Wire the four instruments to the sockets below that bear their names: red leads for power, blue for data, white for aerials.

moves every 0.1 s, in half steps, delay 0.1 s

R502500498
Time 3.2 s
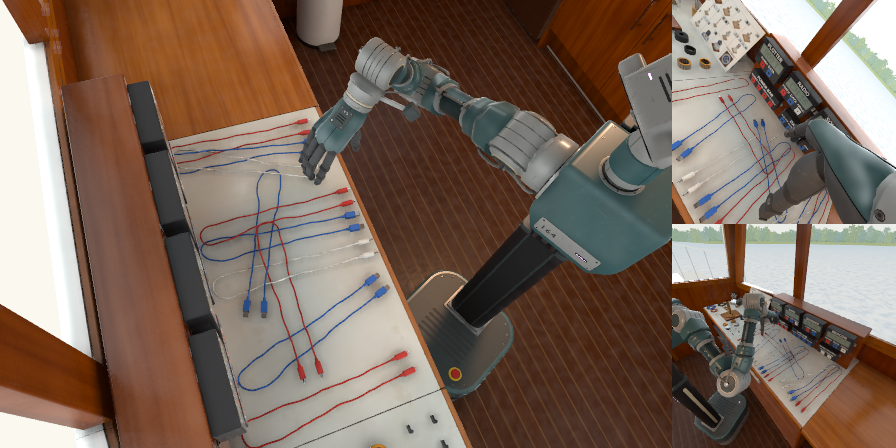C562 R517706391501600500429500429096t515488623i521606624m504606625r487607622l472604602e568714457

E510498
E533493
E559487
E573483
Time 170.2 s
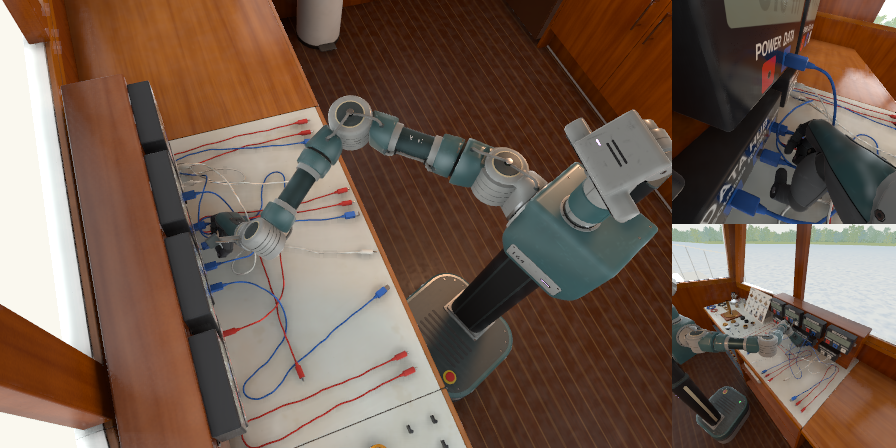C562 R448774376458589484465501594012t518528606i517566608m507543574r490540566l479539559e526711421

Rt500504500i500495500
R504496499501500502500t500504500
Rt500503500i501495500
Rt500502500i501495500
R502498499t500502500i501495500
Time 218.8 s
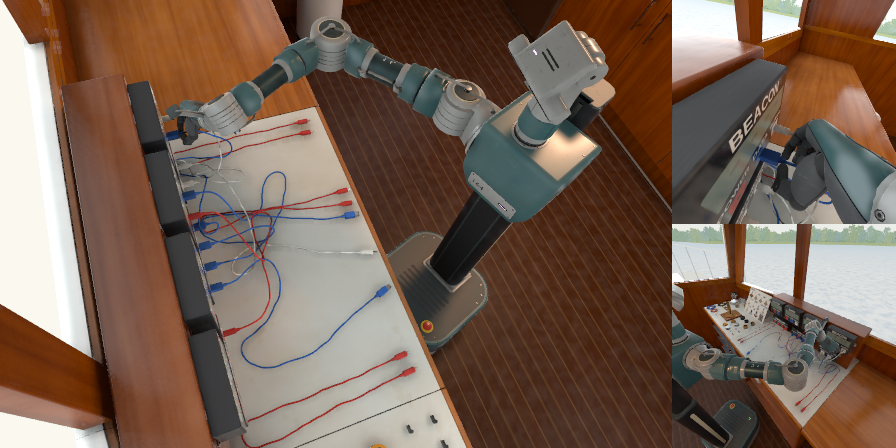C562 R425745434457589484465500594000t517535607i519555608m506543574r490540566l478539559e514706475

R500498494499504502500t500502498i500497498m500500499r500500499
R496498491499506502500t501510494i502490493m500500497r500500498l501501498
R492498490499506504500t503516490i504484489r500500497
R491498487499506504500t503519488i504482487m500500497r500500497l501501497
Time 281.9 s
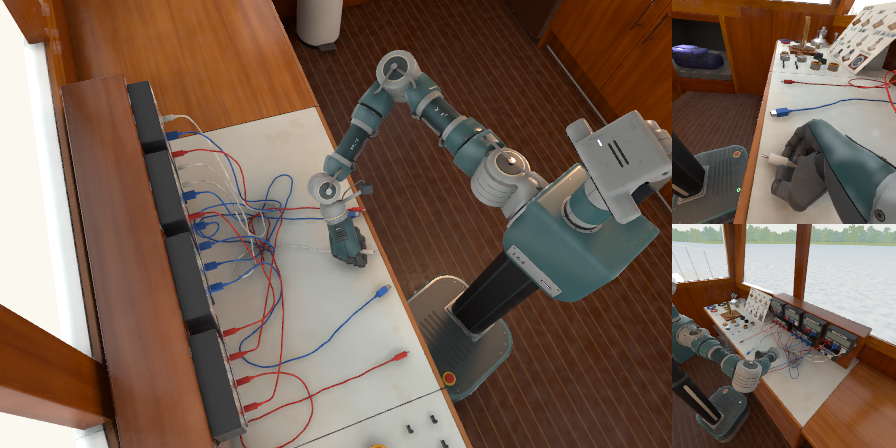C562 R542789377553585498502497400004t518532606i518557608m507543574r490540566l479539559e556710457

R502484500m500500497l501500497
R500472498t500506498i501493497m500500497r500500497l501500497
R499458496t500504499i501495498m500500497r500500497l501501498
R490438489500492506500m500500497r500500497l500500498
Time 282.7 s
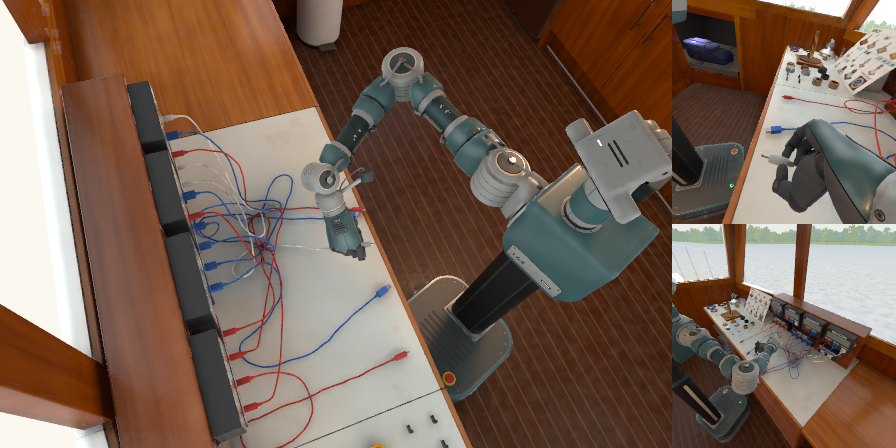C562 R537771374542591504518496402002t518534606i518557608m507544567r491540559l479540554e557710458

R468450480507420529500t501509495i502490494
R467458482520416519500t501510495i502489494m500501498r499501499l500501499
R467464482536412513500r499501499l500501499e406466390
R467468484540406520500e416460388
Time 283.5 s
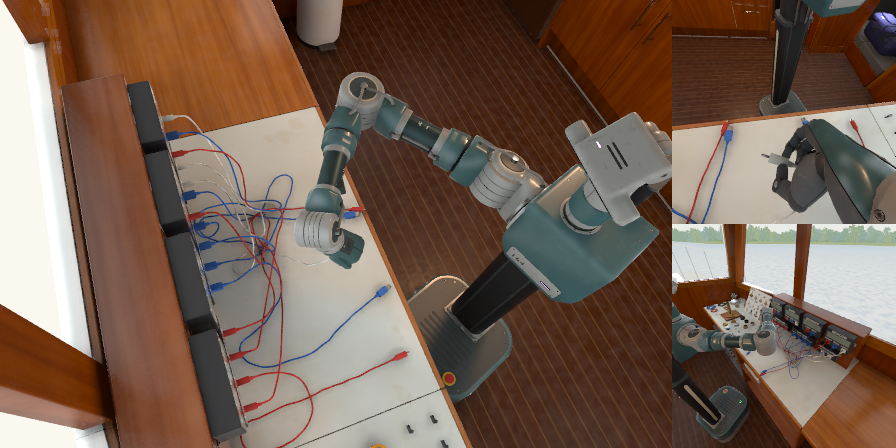C562 R520754369469587539592538488002t518534606i518557608m507545563r490542556l478542551e530700427

R459476492491404527500t500504498i501495497
R455478491494408517500
R451480488496410507500
R448480487504414501500e513500522
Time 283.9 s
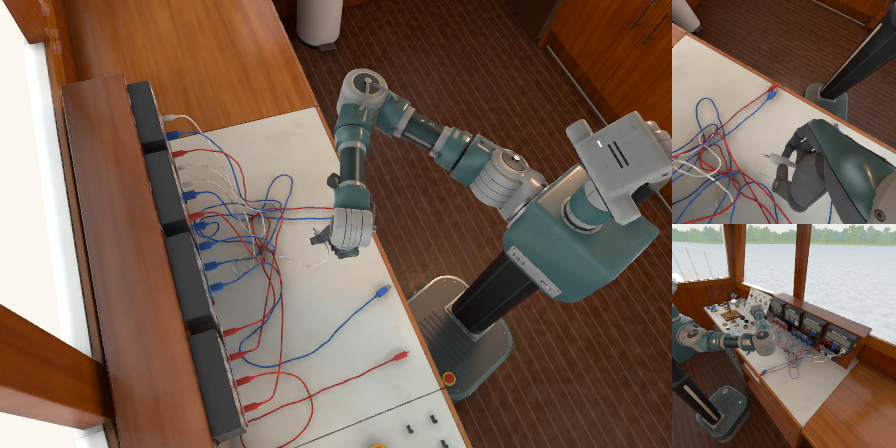C562 R510749366437578501570556543002t518534606i518557608m507545562r490543556l478542551e531699430

R444480486517416498500e503494505
R440482485528418503500e495486486
R435484480539420510500t500505497i501493496
R425484477548424516500t500506497i501492496
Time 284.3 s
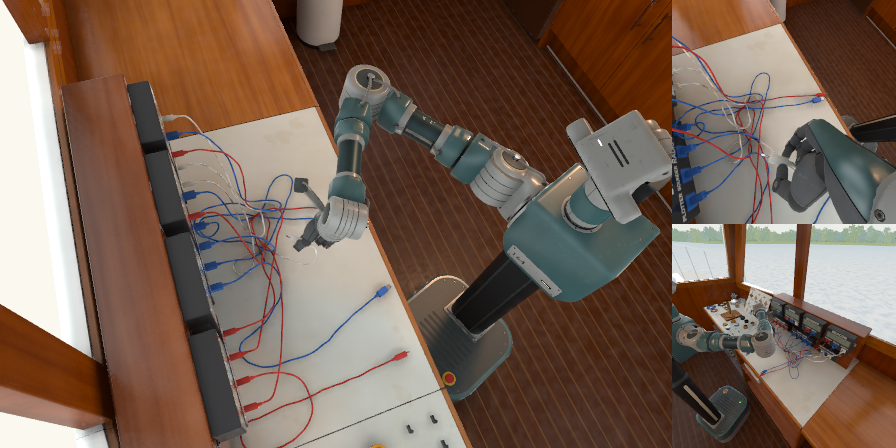C562 R498745363446579472532550580003t518534606i518557608m507545562r490543556l478542551e532698431

R416486475553430517500t501507496i502491495
R406492472554438515500t501508496i502490495
R396498470549450512500t501509495i502489494
R398504470537466509500t500510495
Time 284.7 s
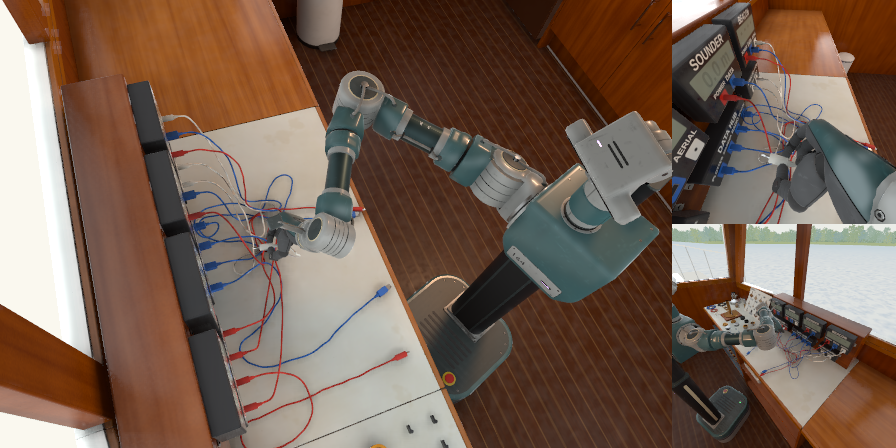C562 R480742358451584475482519597002t518534606i519557608m507545562r490543556l478542551e528695422

R413510476521482505500
R436510482510492502500
R459508490
R479506495
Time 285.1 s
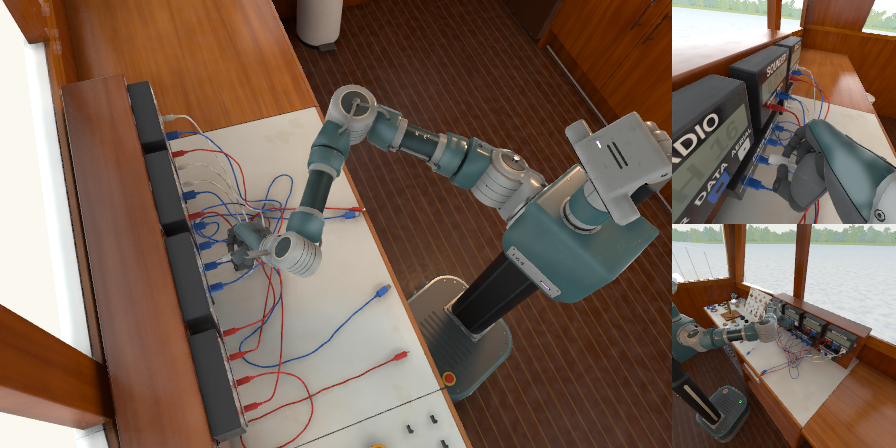C562 R461744353452586482466500594002t518534606i518557608m507545562r490543556l478542551e524694412

R492504498t501507496i502492495
R499500498t501504498i501495497
R500498498500500502500
R502498499t500504498
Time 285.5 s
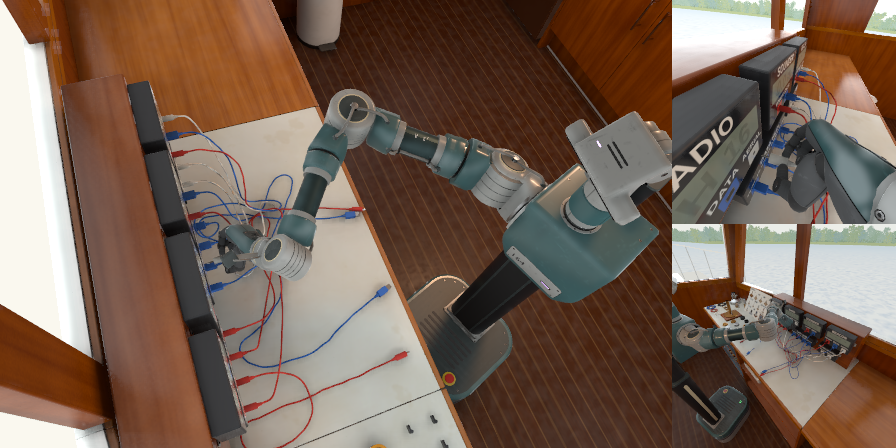C562 R458745353452586482466500594002t518534606i519557608m507545562r490543556l478542551e523695411

Ri501494497
hold
hold
R512496503
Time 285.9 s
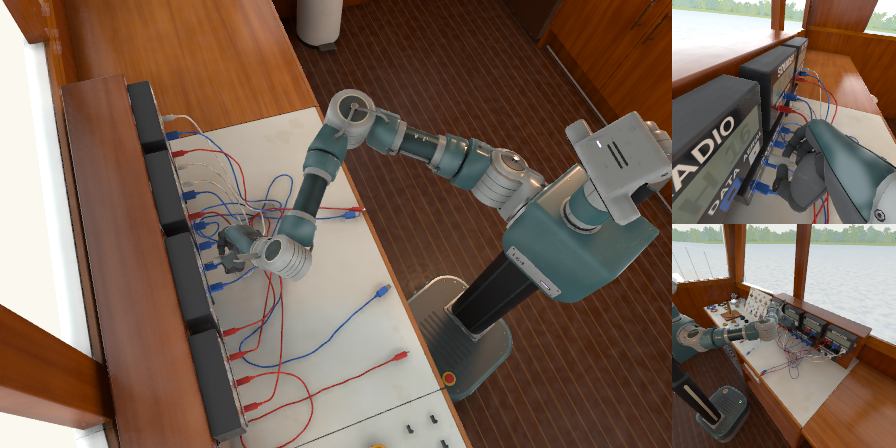C562 R458745353451586482466500594003t518534606i518557608m507545562r490543556l478542551e523695410

R519492507
R514494503
R502498500
R493502494e498494491
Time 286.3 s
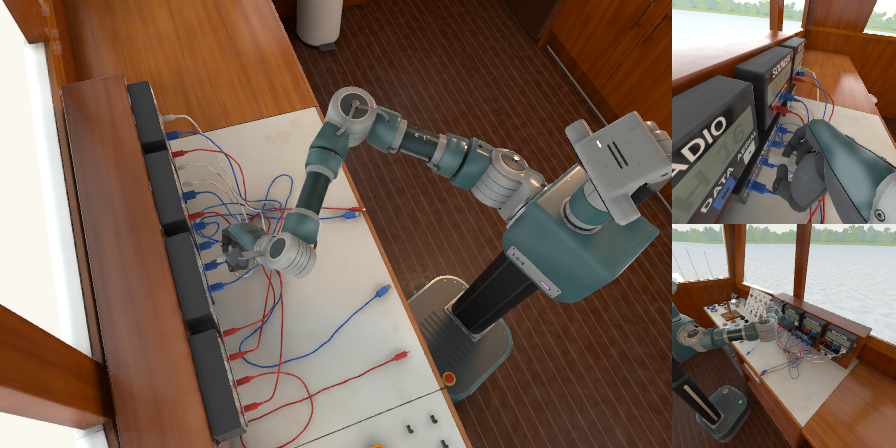C562 R460744354451586482466500594003t518534606i518557608m507545562r490543556l478542551e524695412

R491502494
R495500497
hold
hold
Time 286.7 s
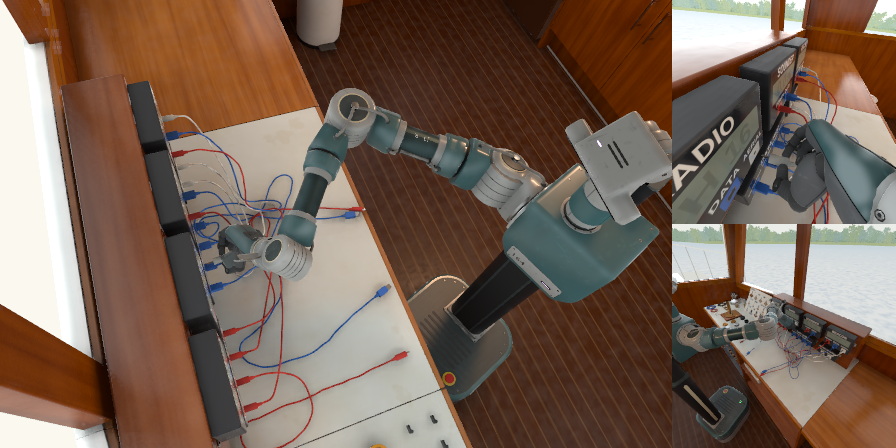C562 R458745352451586482466500594003t518534606i518557608m507545562r490543556l478542551e524694410

hold
hold
R499500496497506503500
R496500493497512505500
R492500492499510504500
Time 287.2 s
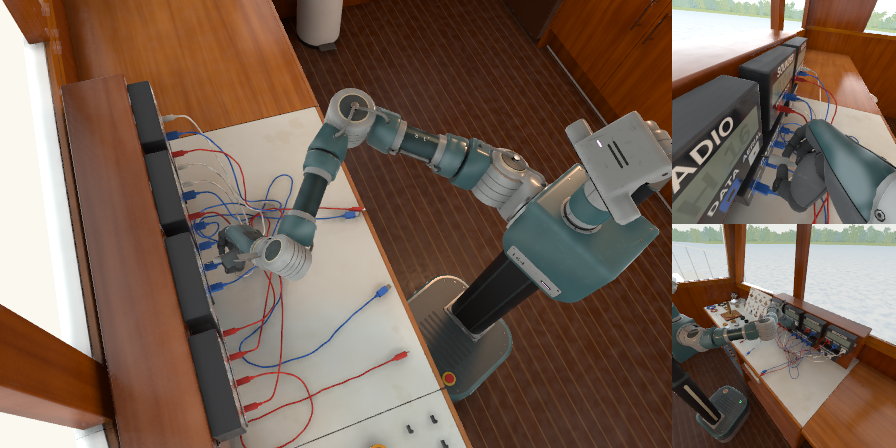C562 R458745353451585482467500594003t518534606i518557608m507545562r490543556l478542551e523694410

R494498492
R493498496
R495498497
R497498497
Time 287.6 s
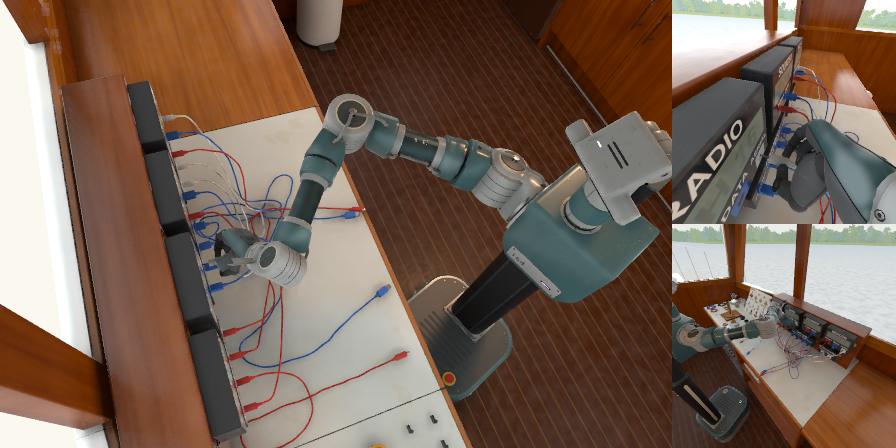C562 R455745351448584484471500596003t518534606i518557608m507545562r490543556l478542551e523694407

R499498498
hold
hold
Rt501505497i501492496
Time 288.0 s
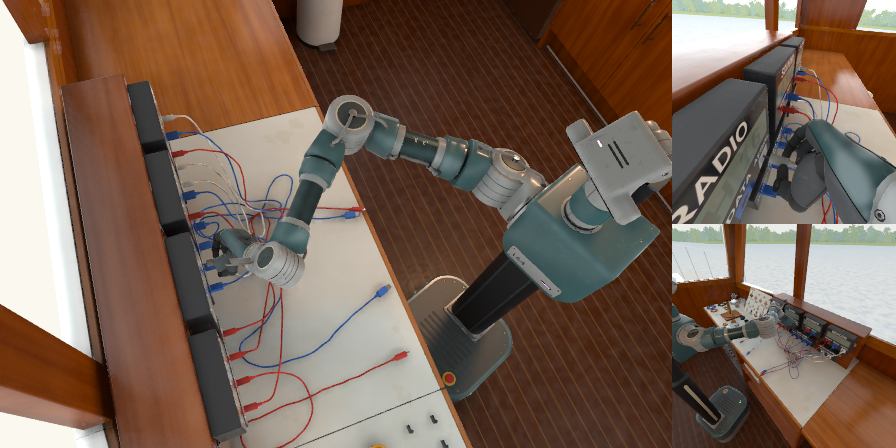C562 R454745351448584484471500596002t517534606i518557608m507545562r490543556l478542551e522694406

Rt502507497
Rt501508496i502490495
Rt501509496i502489494
R500498498t502513493i503486491m500500501r500500501
R497496495t503523485i505478483m500499502l500500501
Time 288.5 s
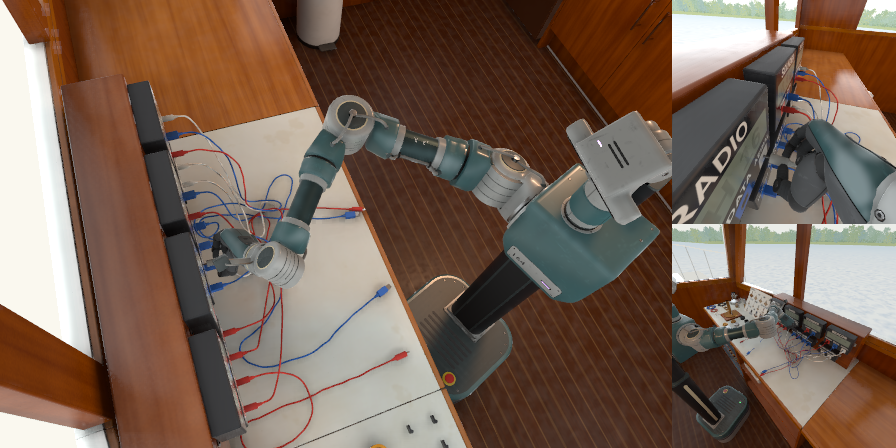C562 R454745351448584484471500596002t517534606i518557608m507545562r490543556l478542551e522694406

R494494492t505531476i507472474
R490494491500502502500m499500500
R488494491499504504500t506531476i508470473m500500499
R488496491497506503500r500500499l500500499
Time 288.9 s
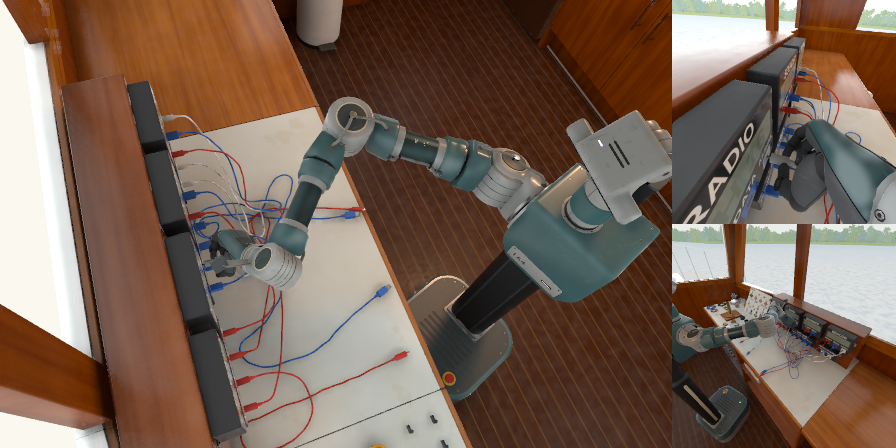C562 R453745350448584485472500596000t516536606i518558608m506545564r490543557l478542552e522694405

R488494491497508503500t507529477m500500499
R484496490
R482498489499506504500
R483498492
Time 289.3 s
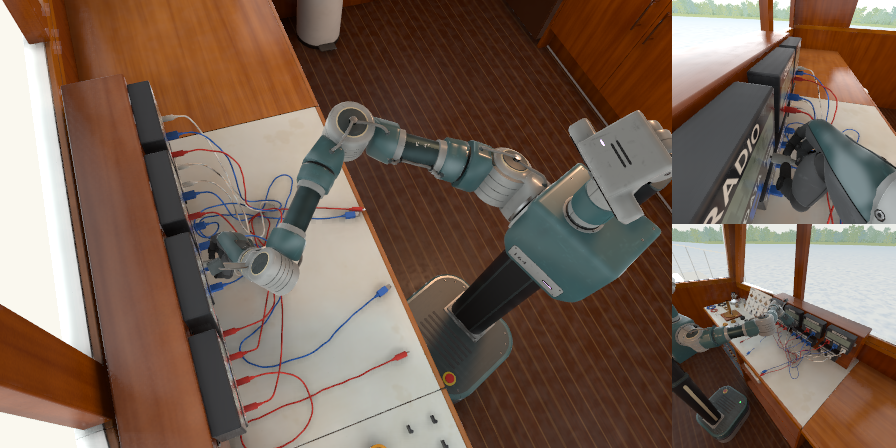C562 R452744349446583486476501597000t515538605i518560608m506545563r490543556l478542551e521694402

hold
hold
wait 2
R498498500t507525480i507469476m500500501r499500501l500500501
R503498503t505514492i504481488m500499505r500500503l500500503
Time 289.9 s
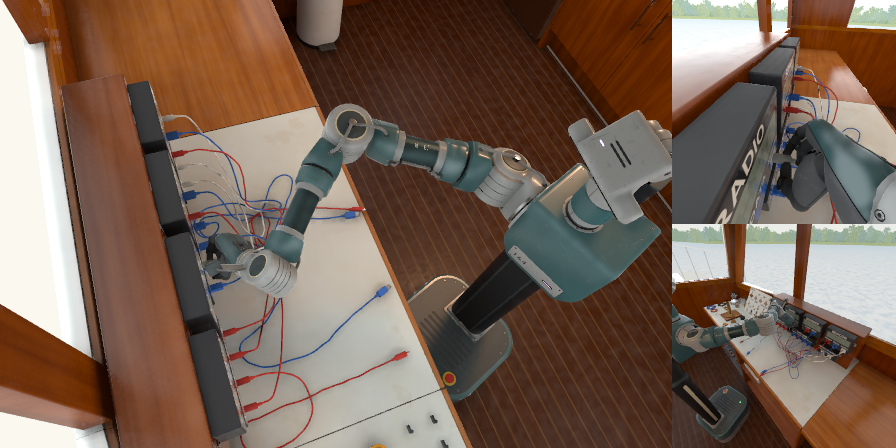C562 R451745349445583487478501597000t514538605i518560608m506545563r490543556l478542551e521694400

R505498505t503498500i500499498m500498508r500498508l501498506
R507496506t502491503i499506500m500500506r500499506l501498507
R517492504t503490503i499508500m500500504
R538486505t502490503i499507500m500500502r500500502l501499503
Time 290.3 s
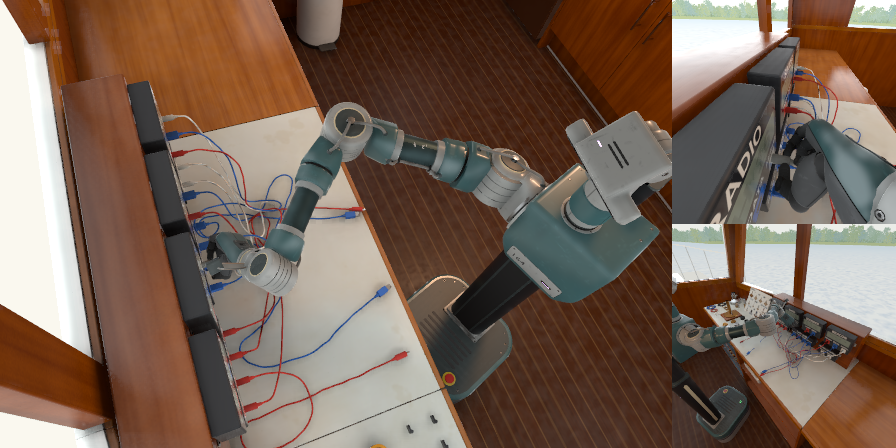C562 R451745349445583486477501597002t516535605i518561607m506543569r490541562l478540556e521694402

R573482512t501497500i500502500m500500502r500500502
R602482521496504499500t500501499m500500504
R617492535485520494500m500500503r500500502
R617502544472538489500i500499500r500499501e517504556
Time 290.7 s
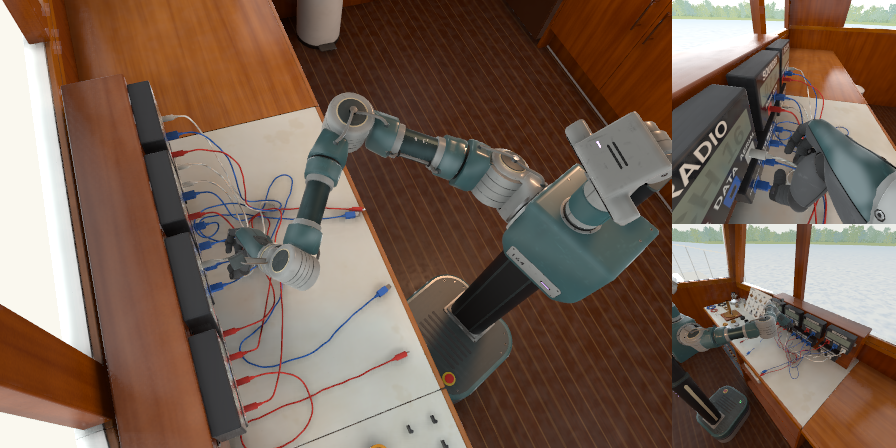C562 R464742352445582486478502598013t518527608i517566608m506543572r490541565l479539559e523694409

R605514549463556484500r500499501e518498550
R593518548457570483500e519502548
R580520545457580481500e517512546
R569522544461586482500
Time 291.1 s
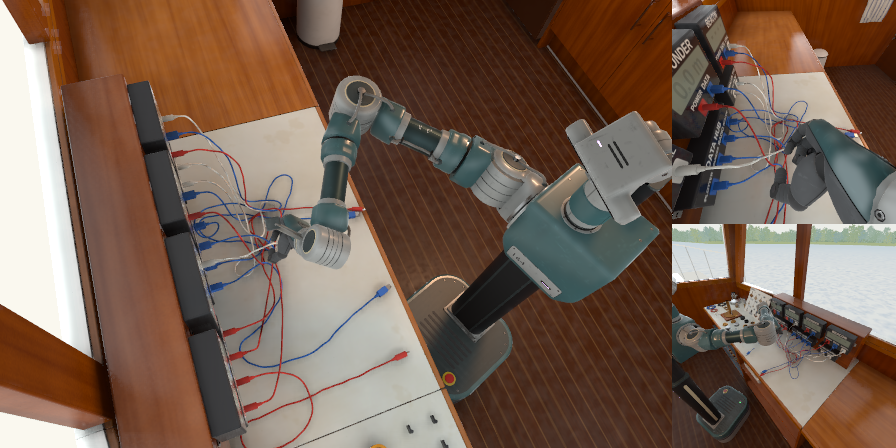C562 R486744361447583485514526595011t518528607i518566608m506543574r490540566l479539559e527694420

R562524540467588482500
R558524539472590481500
R552524538476594480500
R548524539481594479500
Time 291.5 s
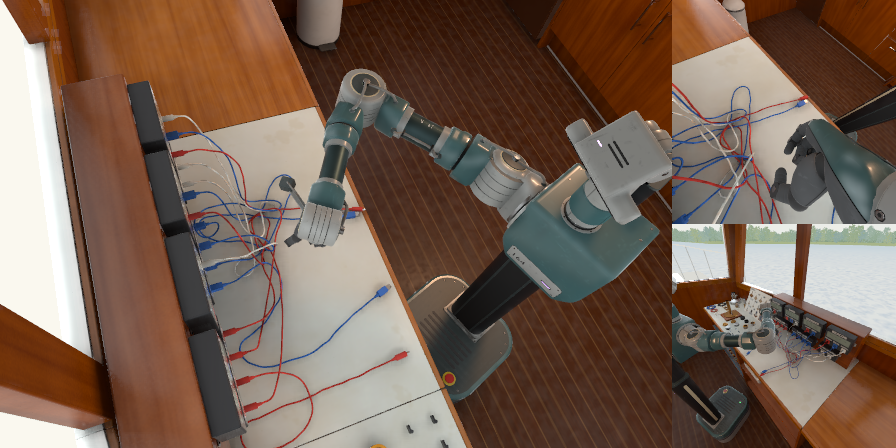C562 R499749369451587495568541561011t518528607i518566608m506543574r490540566l479539559e530698428

R544526538485594476500
R540526537490594475500
R538526536494592474500
R536528538497592470500
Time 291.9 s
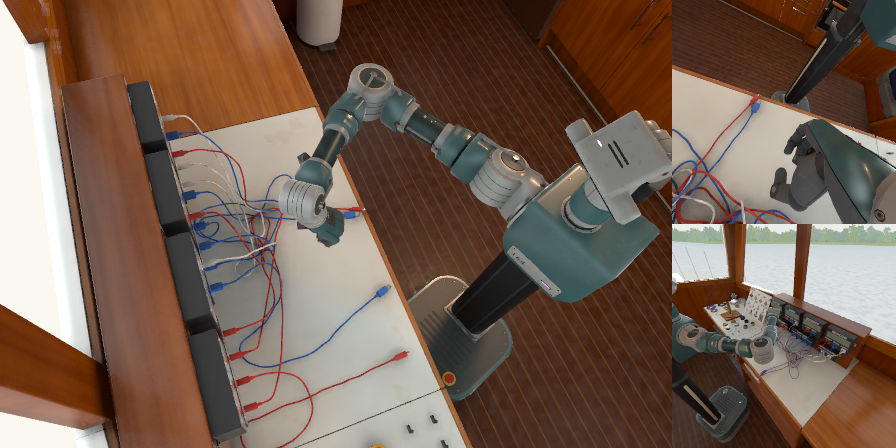C562 R509755378470594513595531499011t518528607i518566608m506543574r490540566l479539559e536703438

R533530541501592469500
R531532543504590466500
R530536547505588464500
R529538550506586460500
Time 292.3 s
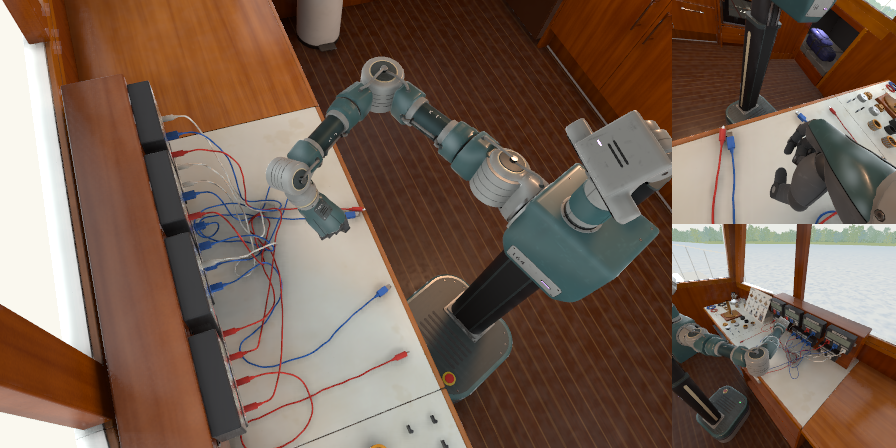C562 R517761386504597522579510440011t518528607i518566608m506543574r490540566l479539559e544707447

R528544554508582459500e553514542
R525548558508574461500e553514536
R517548556505556470500e542512529
R513544549503534480500
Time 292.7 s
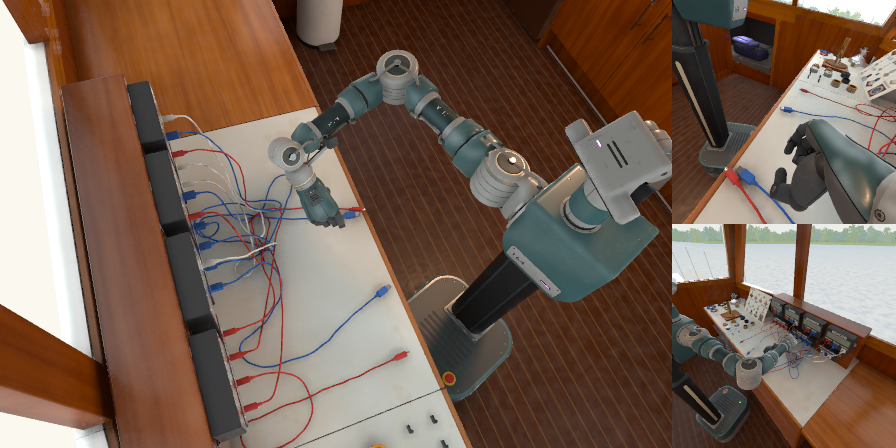C562 R523770397543589513534498406011t518528607i518566608m506543574r490540566l479539559e555710456

R507536537502516490500
R502522523
R500510510
R499504504
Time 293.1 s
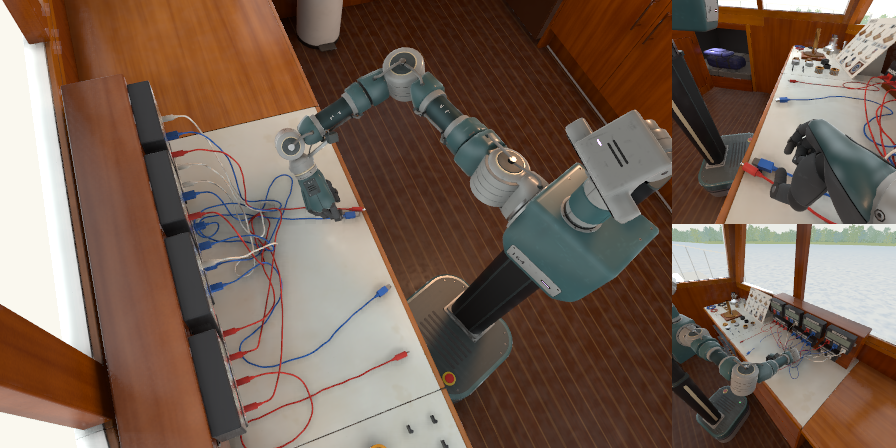C562 R525777405553584506517496402011t518528607i518566608m506543574r490540566l479539559e559710459

hold
hold
hold
R526506494516502504500
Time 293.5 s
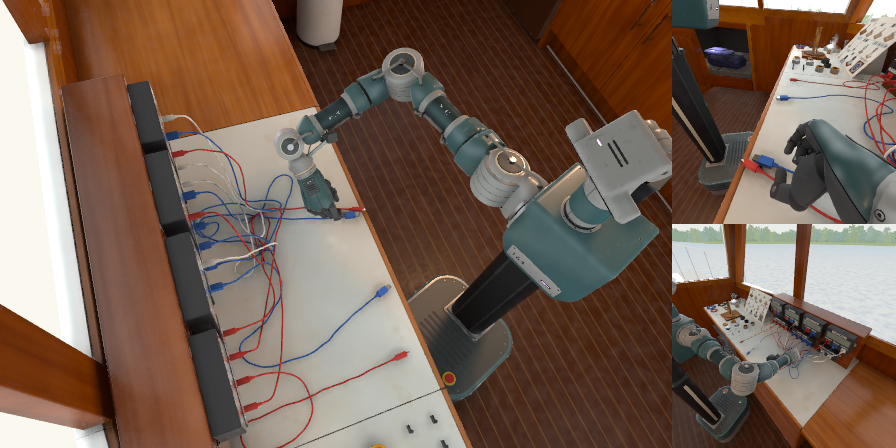C562 R524778406553585506518497402011t518528607i518566608m506543574r490540566l479539559e559710459

R545514493529502507500
R543524494531502508500
R523534500522502503500
R506536500512502501500
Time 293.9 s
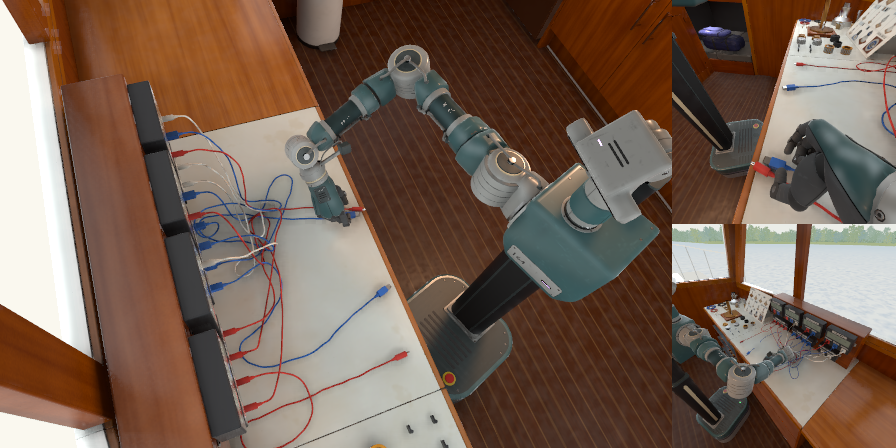C562 R531782405550584520516514402011t518528607i518566608m506543574r490540566l479539559e562710461

R502532500
R502522499
R502516499498500501500
R504510493496500501500
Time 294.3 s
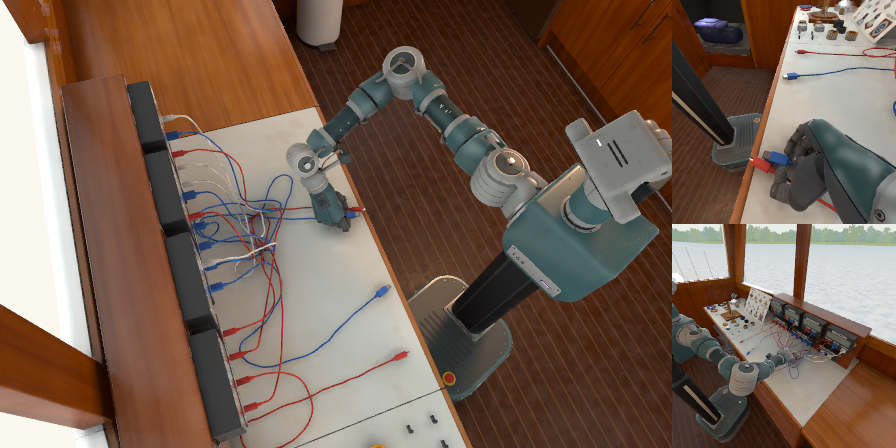C562 R531788405550583523515517403011t518528607i518566608m506543574r490540566l479539559e559709459

R505506489492500500500
R504502484486500499500
R503502486484500496500
R502502490488500497500
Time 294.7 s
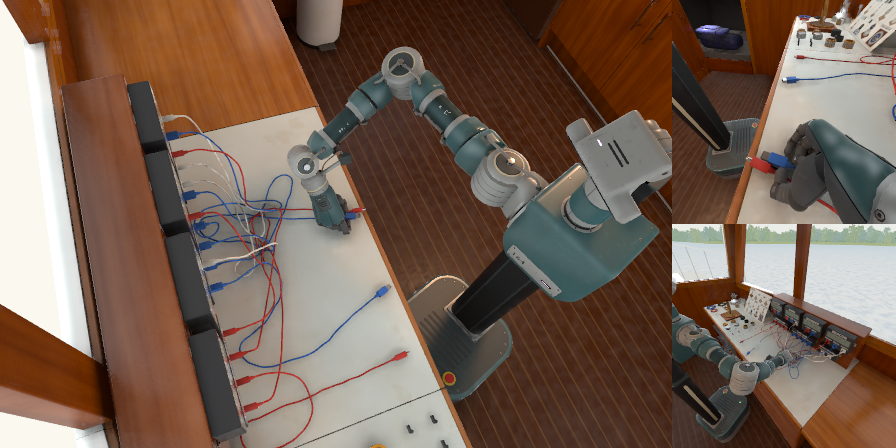C562 R532789403551585517516510402011t518528607i518565607m506543574r490540566l479539559e559709459

Rt499500499
hold
Ri500501500
Rt499501500
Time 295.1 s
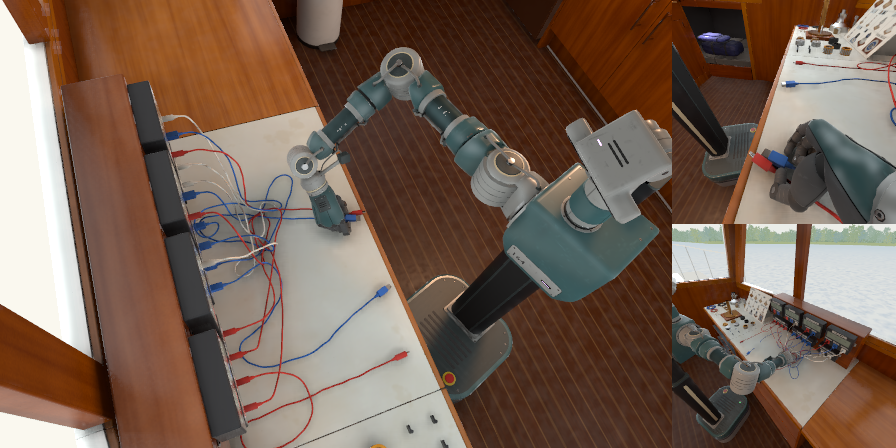C562 R532789402551585514516506401011t518528606i518565607m506543574r490540566l479539559e558709458

hold
Ri499501501
hold
hold
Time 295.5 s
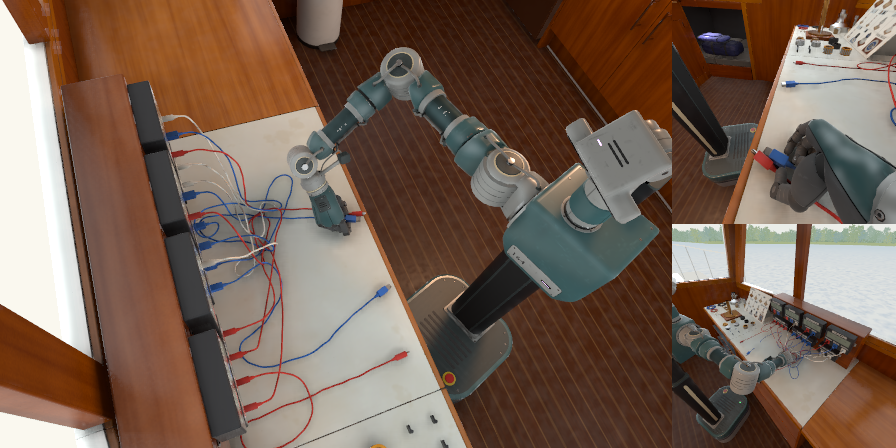C562 R532789402552585514516506401011t518528606i517566608m506543574r490540566l479539559e558709458

hold
hold
R504500499502514500500t499503500i500497500
R504500499502528500500t500505500i501495500e533504518
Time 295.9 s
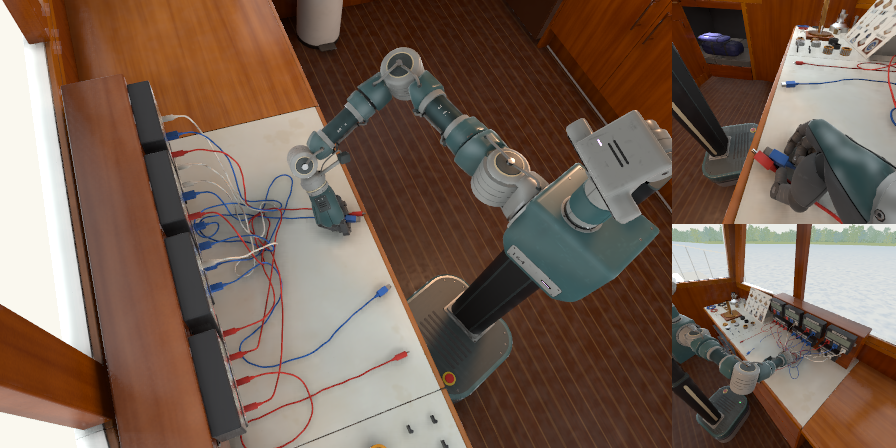C562 R532789402552585513515506401011t518528606i517566608m506543574r490540566l479539559e558709458

R506500501500526500500
R504500501500514500500i501495500
R504500499500508500500t500501500i500499500
Rt500501499i500496498m500500499r500500499
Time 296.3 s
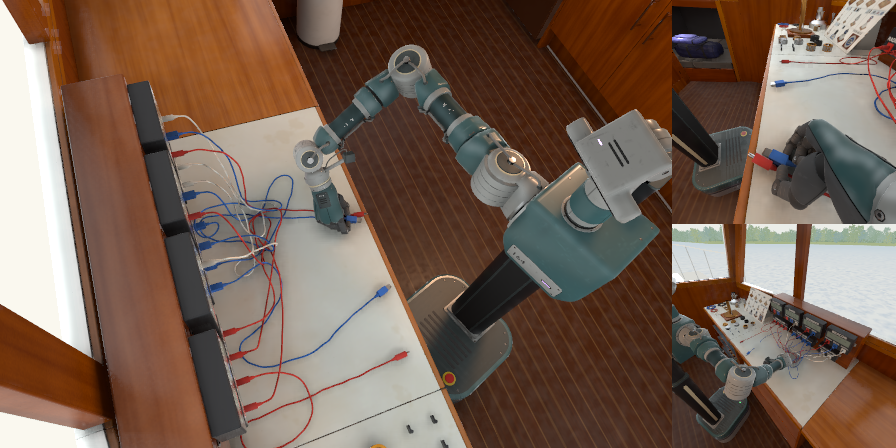C562 R532789402553585506500507400005t518532606i518561608m506543574r490540566l479539559e563710461

R504498499t501506497i501492496m500500497r500500497l500500498
R502494499t501510495i502488494l501500497
R502486499t501510496m500500497r500500497
R503478497m500500497r500500497l501501497
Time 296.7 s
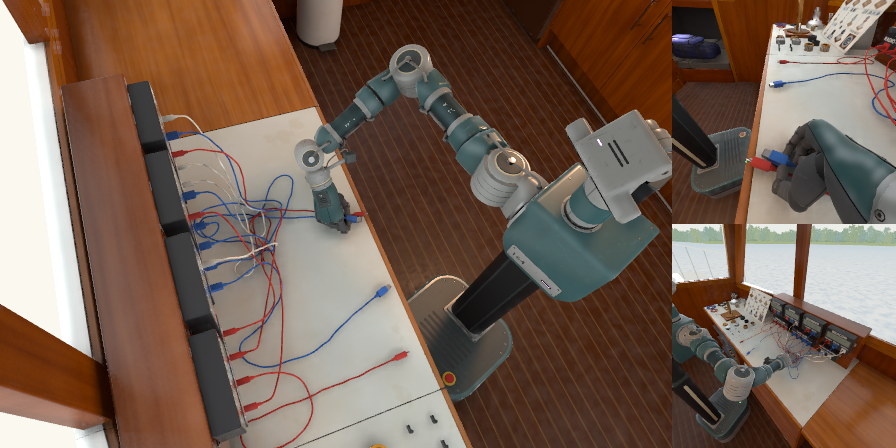C562 R532788402553585505499507400004t518533605i518560608m506543571r490540563l479539557e564710462

R500464490t501510496i502488494m500500497r500500497
R498454485m500500497r500500497l500500498
R499466487m500500497r500500497l500500498
R500486494500502500500
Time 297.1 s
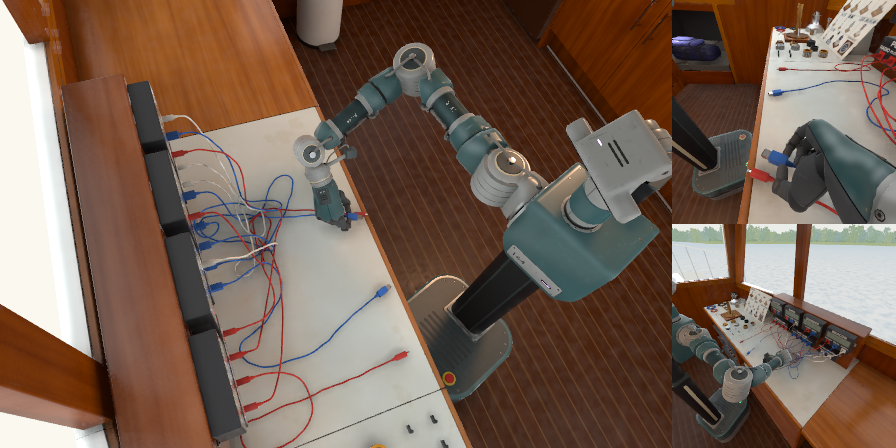C562 R532781400553585505499506400004t518533606i518560609m506543568r490540560l479539554e565710463

Rm500500497r500501498l500501498
hold
hold
Rm500501498r500501499l500501499
R502500499
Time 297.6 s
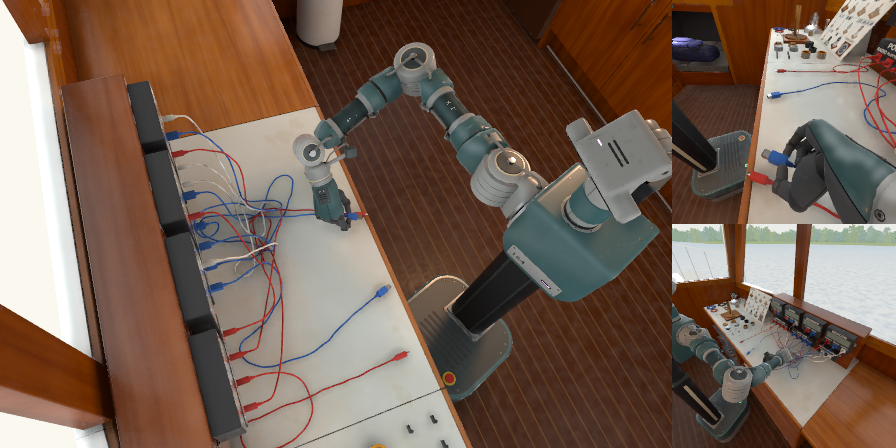C562 R532780399553585504498506400004t518533606i518560609m506544564r490541557l479541552e566710463

R500500498
Rm500501499r499501499l500501499
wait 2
R491456471500482510500
R479414443497460522500
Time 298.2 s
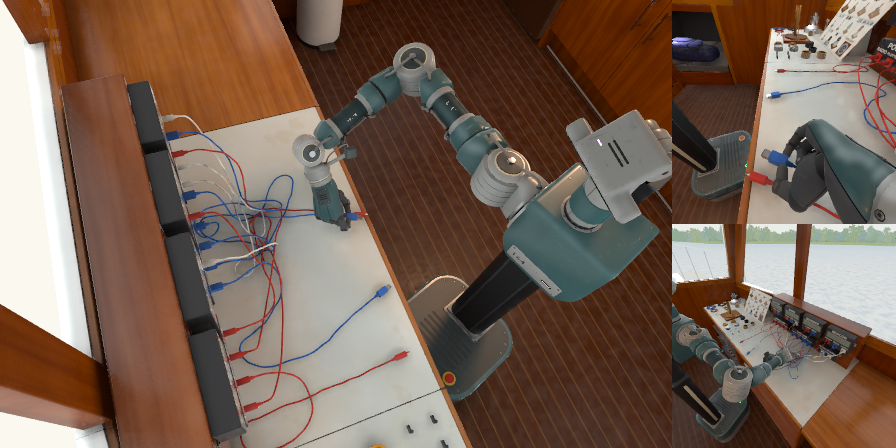C562 R531781399553584505498506400004t518533606i518560609m506545562r490542556l478542551e565710463

R475404428494436532500
R477424435496420534500
R475442442501410527500
R476452449508406518500
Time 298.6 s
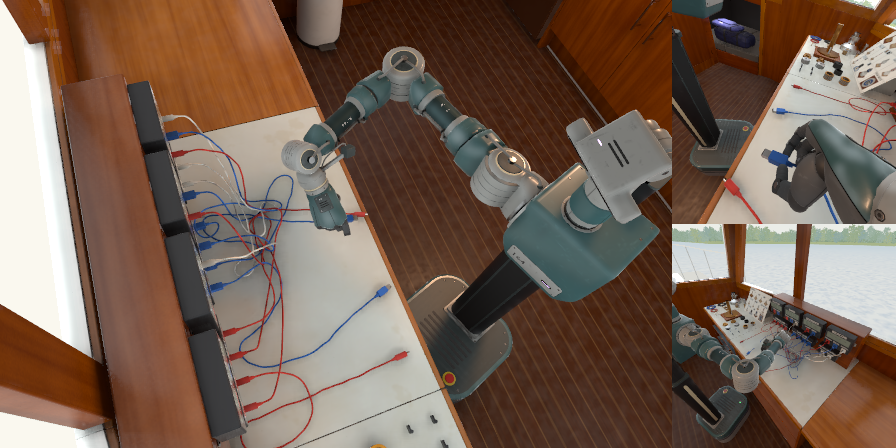C562 R526765388531593519536507407004t518533606i518560609m506545562r490542556l478542551e555709456

R475460451517402515500e405478402
R477464453523400514500e415472396
R478468455521398522500e434472409
R477470459512398528500e457476432
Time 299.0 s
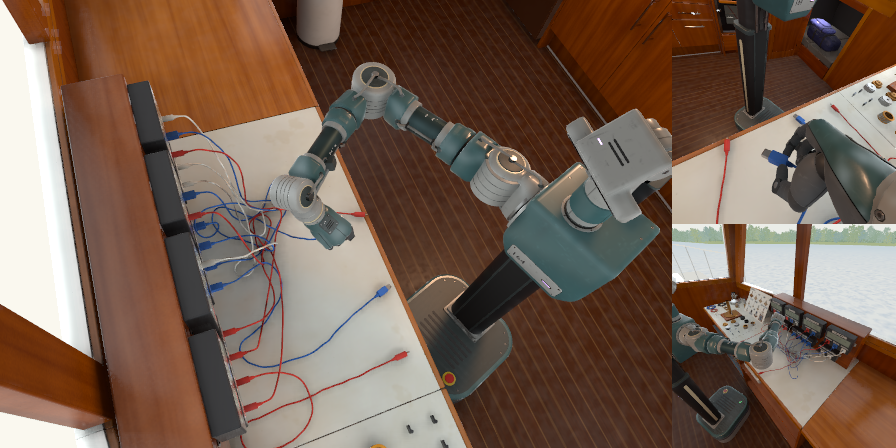C562 R519756379498592539586522453005t518533606i518560609m506545562r490542556l478542551e536704437

R474472463502398525500
R470474464497398522500
R467476461496398516500
R463478460498400508500
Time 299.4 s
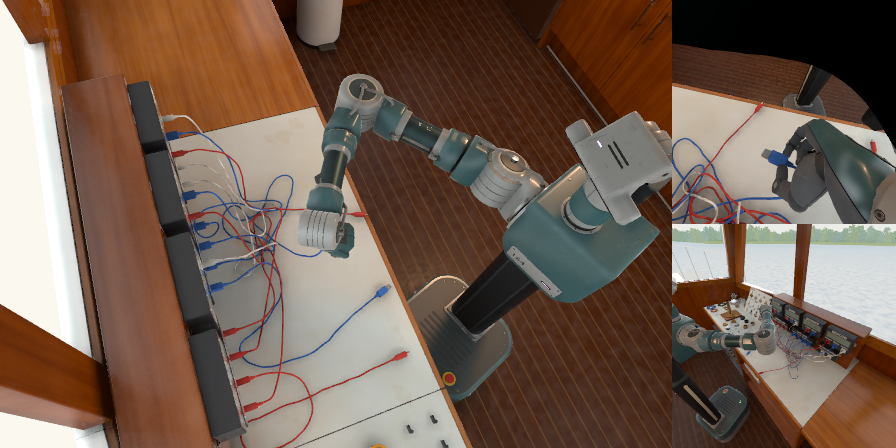C562 R511750370456586525589540521005t518533606i518560609m506545562r490542556l478542551e529700426

R459480459504402501500e493484480
R455480458511404499500e494468476
R450480454522406503500e494444466
R442482453533408510500e494444459
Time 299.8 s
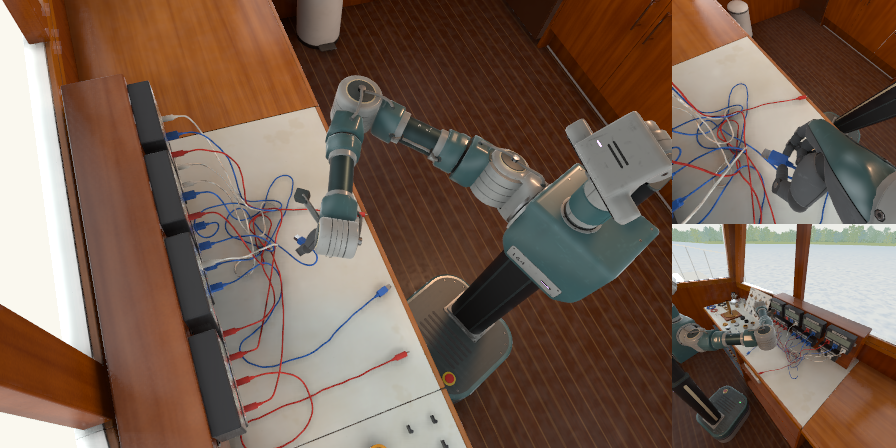C562 R502746361448585491553541574004t518533606i518560609m506545562r490542556l478542551e527696422

R433486448540412514500e491458454
R421490445542416515500
R407498442540428512500
R401504444536444511500
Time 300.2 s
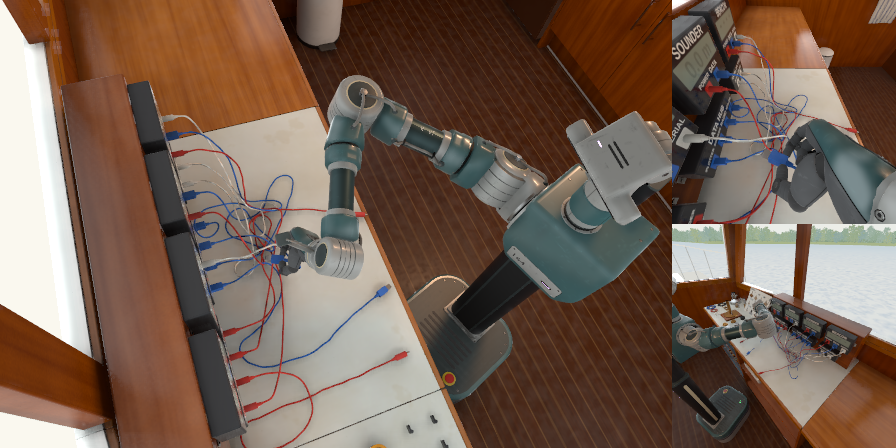C562 R487743350451585480494520598004t518533606i518560609m506545562r490542556l478542551e525687412

R408508454525464508500
R425512469511484505500
R449510483
R467508492
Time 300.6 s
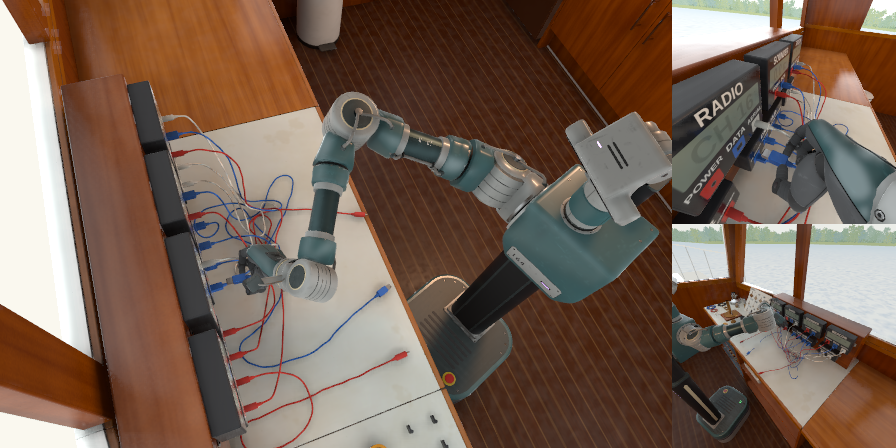C562 R468744341452586482466500594004t518533606i518560609m506545562r490542556l478542551e523687401

R484504496
R494502499500500500500
hold
hold
